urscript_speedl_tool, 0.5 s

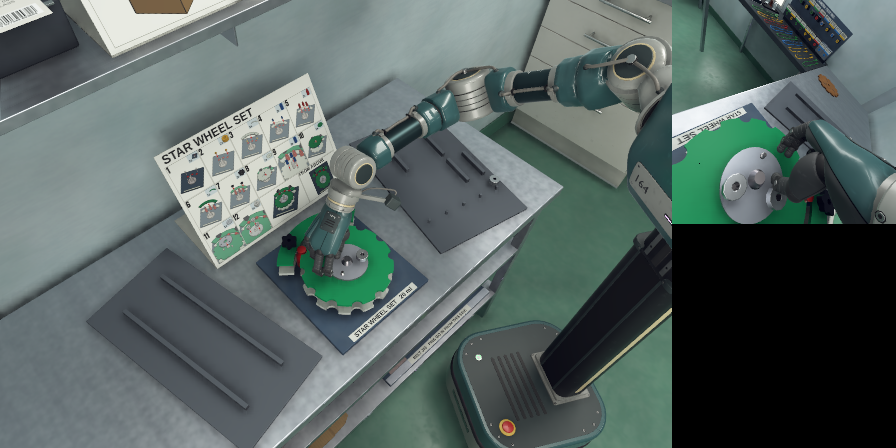R -3 943 595, -1 100 0, -49 0 -87, 30, tips 15 27 124, 24 72 125, 7 73 125, -10 40 66, -21 39 60. Base. Camera 1812, 0 80 59, 100 -1 0

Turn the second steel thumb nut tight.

speedl(in_tool([-0.044, -0.012, 0.003, 0.00, 0.00, 0.00]), a=5)
rq_move(153)
set_thumb([-0.001, -0.010, 0.001])
set_index([0.000, 0.000, 0.000])
set_middle([0.000, 0.000, 0.000])
set_ring([0.000, 0.000, 0.000])
set_little([0.000, 0.000, 0.000])
set_base([0.000, 0.000, 0.000])
